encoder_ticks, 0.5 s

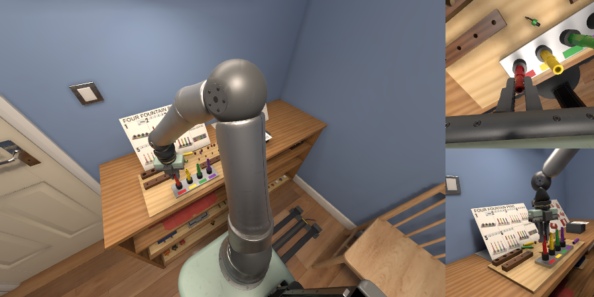R joints 22 18 39 123 -16 44 54, 436 85 123, 0 0 -100, -45 -89 0, 13. Torso joints 477. Base. Camera 1 107 690, 59 -37 -71, -53 -85 0
2304,2257,2496,3442,1861,2552,2665,13,477,0,0,2048

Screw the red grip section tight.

2178,2231,2350,3442,1930,2541,3321,10,476,0,0,2048
